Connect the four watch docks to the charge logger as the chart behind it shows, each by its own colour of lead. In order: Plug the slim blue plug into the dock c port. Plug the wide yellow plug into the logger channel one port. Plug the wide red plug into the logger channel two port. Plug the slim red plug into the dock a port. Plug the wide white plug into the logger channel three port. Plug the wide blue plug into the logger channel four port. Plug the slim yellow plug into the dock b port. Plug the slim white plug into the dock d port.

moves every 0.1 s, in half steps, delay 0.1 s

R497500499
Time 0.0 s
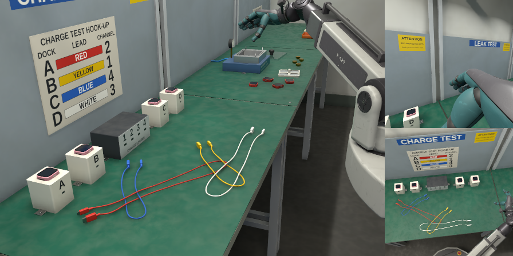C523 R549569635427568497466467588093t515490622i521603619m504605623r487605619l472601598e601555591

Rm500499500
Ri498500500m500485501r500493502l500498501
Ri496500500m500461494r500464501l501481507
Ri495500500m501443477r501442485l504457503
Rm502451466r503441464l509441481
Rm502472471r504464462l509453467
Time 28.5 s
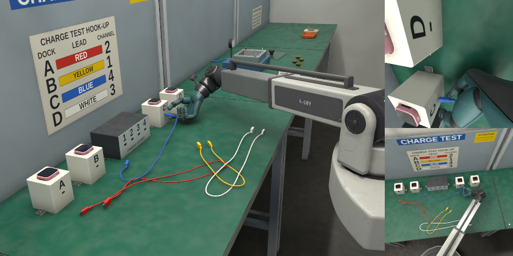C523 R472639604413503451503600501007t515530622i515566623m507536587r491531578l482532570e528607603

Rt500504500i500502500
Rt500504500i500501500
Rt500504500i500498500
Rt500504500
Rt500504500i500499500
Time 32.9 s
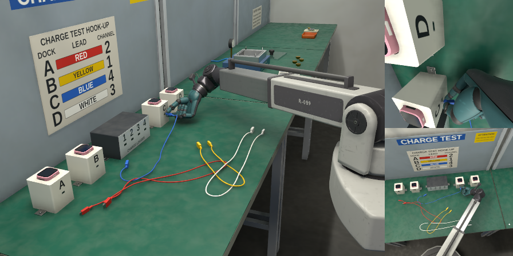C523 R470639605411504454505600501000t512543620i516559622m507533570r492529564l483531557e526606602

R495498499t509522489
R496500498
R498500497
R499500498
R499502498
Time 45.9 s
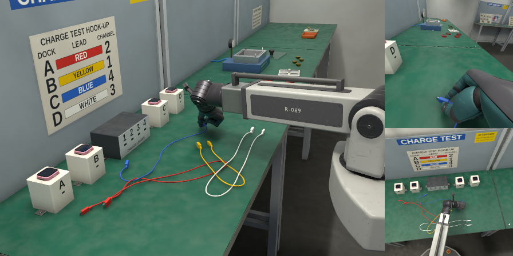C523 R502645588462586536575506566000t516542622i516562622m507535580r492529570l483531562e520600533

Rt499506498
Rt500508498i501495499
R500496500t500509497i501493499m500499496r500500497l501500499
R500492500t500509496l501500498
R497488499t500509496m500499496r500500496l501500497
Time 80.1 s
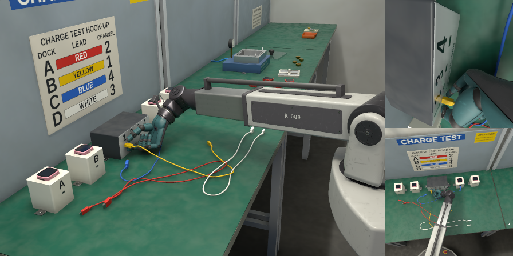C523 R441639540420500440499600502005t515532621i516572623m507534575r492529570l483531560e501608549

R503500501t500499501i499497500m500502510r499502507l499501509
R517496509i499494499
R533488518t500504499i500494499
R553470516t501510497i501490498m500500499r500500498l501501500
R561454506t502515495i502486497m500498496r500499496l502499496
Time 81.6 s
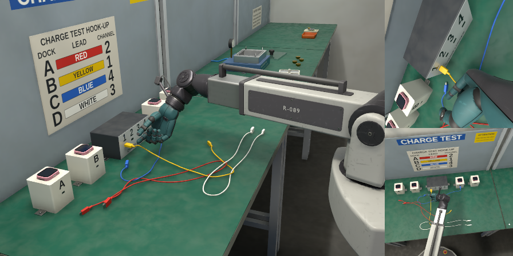C523 R452627524437524426483589543006t515530621i515566623m507536586r491532579l482532570e510592532

R486500460529480506500
R486500460530480508500
R489502460530480508500
R489502460529480506500
R489502460529480506500
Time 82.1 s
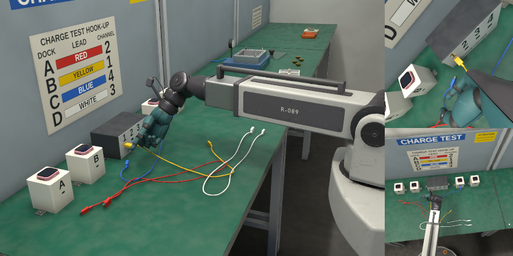C523 R450628513449542424467572562006t515530621i515566623m507536586r491532579l482532570e507590519

R487504461529478506500
R487506461527478507500
R488506459527480507500
R489506460527480507500
R489506460528478509500
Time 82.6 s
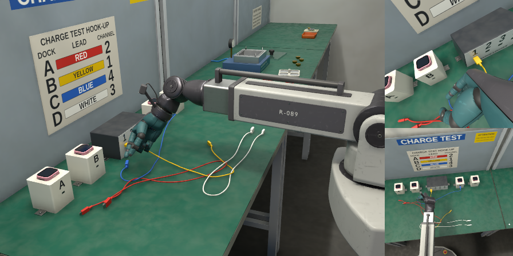C523 R447630502461559429450551570006t515530621i515566623m507536586r491532579l482532570e505589507

R489506460527478507500
R490508462529478506500
R490508462529478506500
R489508460527478507500
R489510460527478507500
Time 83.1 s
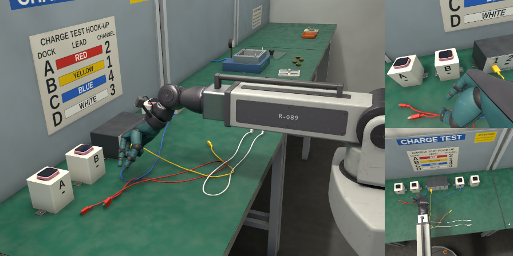C523 R444632491471575441432527568006t515530621i515566623m507536586r491532579l482532570e503590495

R491510459528478509500
R491510459528478509500
R490510462527480507500
R490512467525482507500
R492514470520484507500
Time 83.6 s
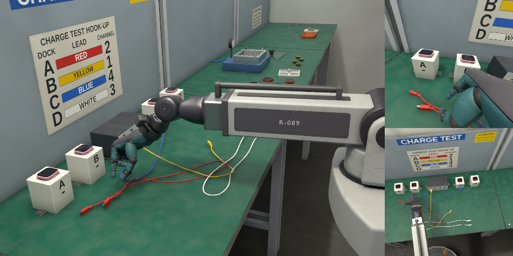C523 R442635481475587457418504557006t515530621i515566623m507536586r491532579l482532570e503592483

R493518476512488505500
R493520483505494501500
R495512491503498501500
R496504498
hold
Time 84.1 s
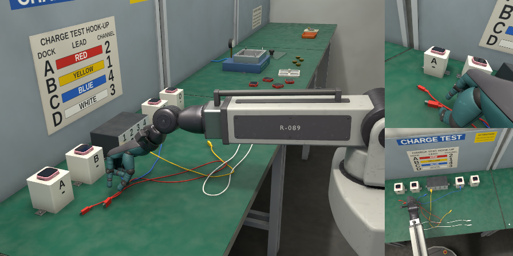C523 R440639476476590464414497550006t515530621i515566623m507536586r491532579l482532570e502596477

hold
R493504492500488500500
R487506482500478500500
R485508478500474500500
R485510478500476500500
R488514479499486498500
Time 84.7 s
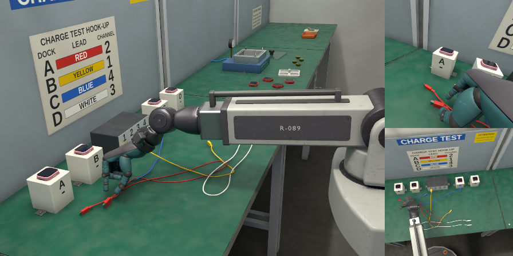C523 R438641472481590461408497538006t515530621i515566623m507536586r491532579l482532570e499597478

R492518482
R497520486
R498520492
R500516500
R501512506
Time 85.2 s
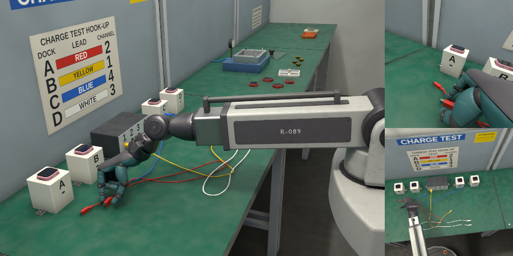C523 R437645468484590460406498533006t515530621i515566623m507536586r491532579l482532570e496600476

R501506511
R501502513
R502502512
R502502512
R501500509
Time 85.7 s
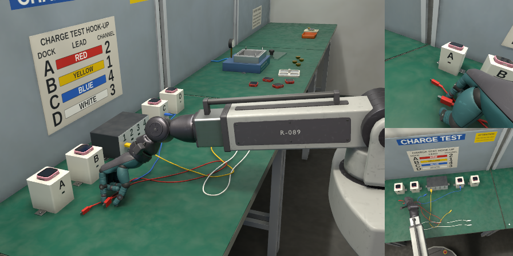C523 R437647470484590460406498533006t515530621i515566623m507536586r491532579l482532570e497602478

R499500505t499499501
hold
hold
hold
R498502501497500502500t499502500i500498500
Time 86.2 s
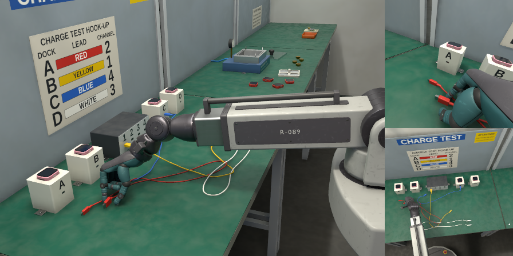C523 R438647471484590460406498533006t516530622i515566623m507536586r491532579l482532570e497602479

Rt500505500i501495499
R499504503498498501500t500506500
Rt499505500i500498500
Rt499505500i500503501
Rt499505500i500502501
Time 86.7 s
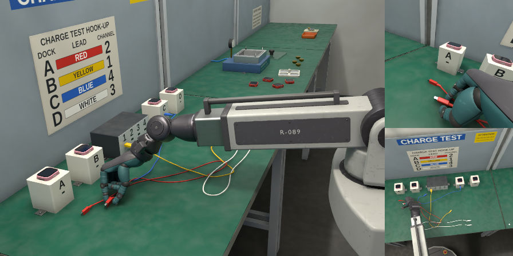C523 R438647471483589458405497532000t516534622i516561622m507536586r491532579l482532570e497602480

Rt498506500i500498500
Rt498506499i500496499
Rt498506499i500495499
Rt498503499i500501500
Rt499508496i501494499m500499499r500499498l500500499
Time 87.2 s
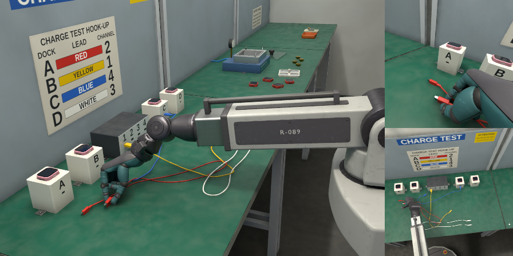C523 R438647471483589458405497532000t517539623i516561622m507536587r491532579l482532570e497602480

Rt500515493i502487496m500498496r500499496l501499497
Rt501519491i503481494l502499496
Rt500512495i502488497m500498496r500499496l502499496
Rt499507497i501494498m500498496r500499496l502499496
Rm500498496r500499496l501499496
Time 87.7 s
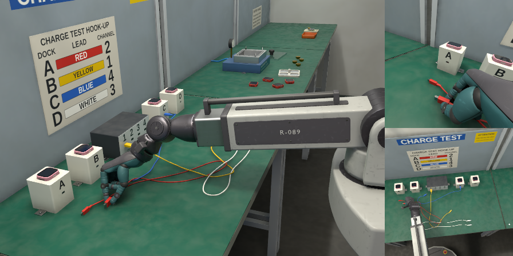C523 R438647471483589458405497532000t517541622i516560622m506535584r491531575l483531566e497603480

Ri501493498m500498496r500499496l501499496
Rm500498496r500499496
R500496500t499507498m500499496r500499496l500500498
R500488500m500499496r500499496
R498478501m501499496r500499496l500501499
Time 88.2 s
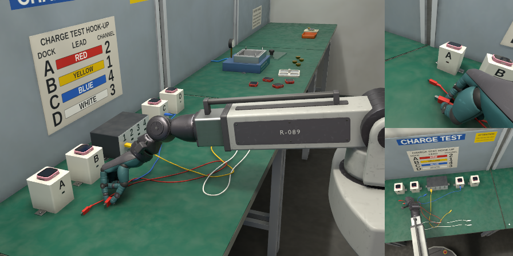C523 R438647471483589458405497532000t516541622i516560622m506534580r492529570l484530560e497602480

R498472501m501499496r500500496l500501499
R498472501m500499496l500501499
R498476501
Rt500507497m500499496r500500497
Rm500499496
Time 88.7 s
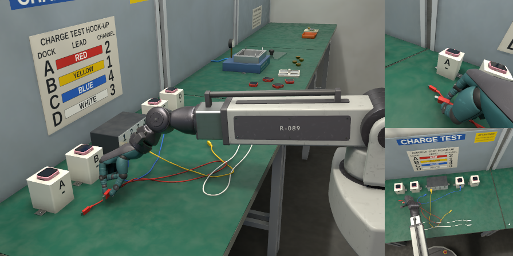C523 R438640471483589458405497532000t516540622i516560622m506533576r492529566l483531558e497597480

R501500502
hold
R498500501
hold
hold
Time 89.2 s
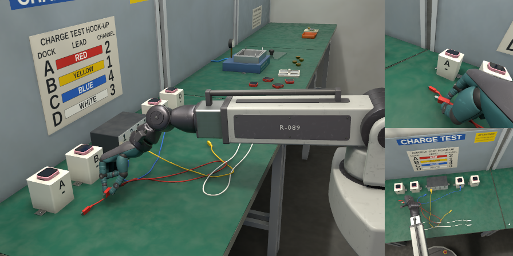C523 R438640471483589458405497532000t516540622i516560622m507532572r492528565l483531557e497596480

R498500501
hold
hold
R498500501
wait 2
Rt501507498m500500499r500501498
R500496504497502499500
R501484511492506498500
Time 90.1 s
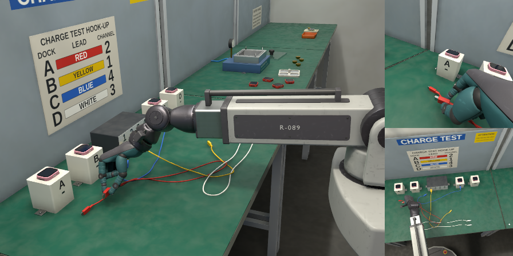C523 R437640471483589458405497532000t516540622i516560622m507532572r492529565l483531557e497596480

R506474519488512495500
R511472528482516492500
R514472536476520491500
R513478539473522490500
R514482540473522490500
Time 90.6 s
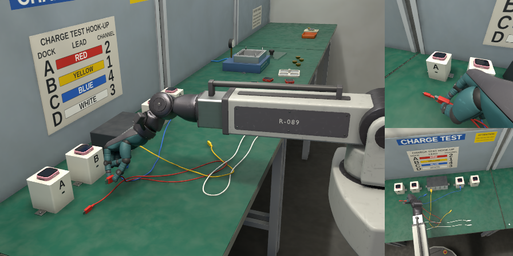C523 R440633478481582446411509545000t516540622i516560622m507532572r492529564l483531557e499592486

R517484541473522490500
R516486539475522489500
R516490539475522489500
R516490539473522490500
R517492538473522490500
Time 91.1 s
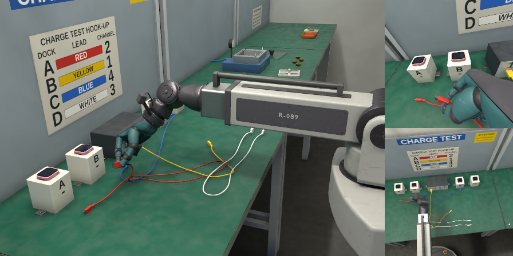C523 R445628488475568431424530558000t516540622i516560622m507532572r492529564l483531557e502589496

R517492538472524488500
R516494539472524488500
R516494539473522490500
R517496538473522490500
R517498538473522490500
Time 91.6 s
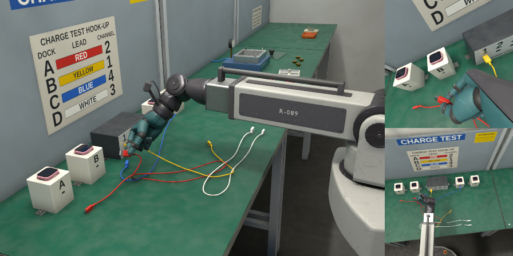C523 R449626498465552422442553562000t516540622i516560622m507532572r492529564l483531557e506588506

R517498538475522489500
R517500538473522490500
R517500538473522490500
R517502538473522490500
R517502538473522490500
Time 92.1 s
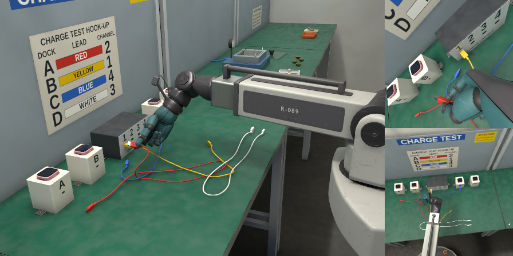C523 R454625508452535420461573556000t516540622i516560622m507532572r492529564l483531557e511589516

R516504537472522488500
R516504537472522488500
R517506538473522490500
R517506538473520490500
R517506538473520490500
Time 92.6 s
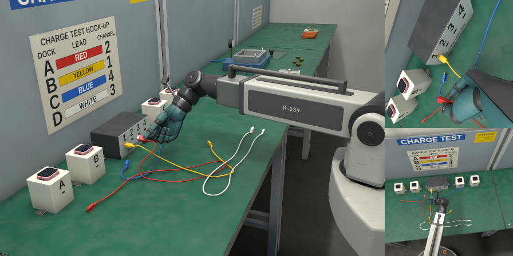C523 R459625519437520425479589541000t516541622i516560622m507532572r492529564l483531557e516592526

R518508536473522490500
R519512537473522490500
R517514538471520489500
R516514537471520489500
R517516538472520491500
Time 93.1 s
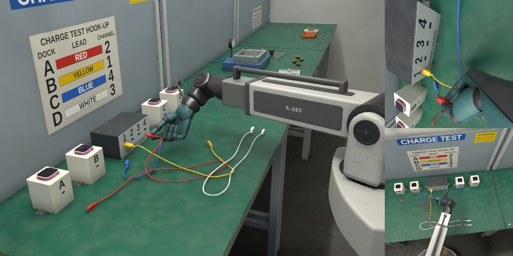C523 R464628530424507435494598518000t516541622i516560622m507532572r492529564l483531557e522596535

R515522535473518490500t501506497
R512526532476516491500
R502526527482514492500
R490522522488508495500
R484516516
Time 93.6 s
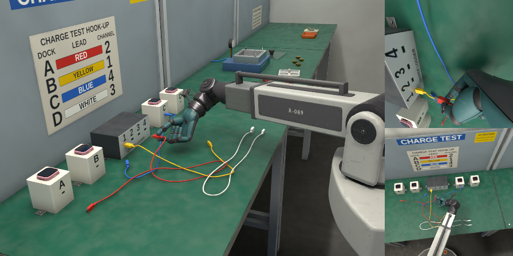C523 R466633539415500447503600496000t517540622i516560622m507532572r492529564l483531557e525602543

R489508509499502498500
hold
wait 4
R500500500
hold
hold
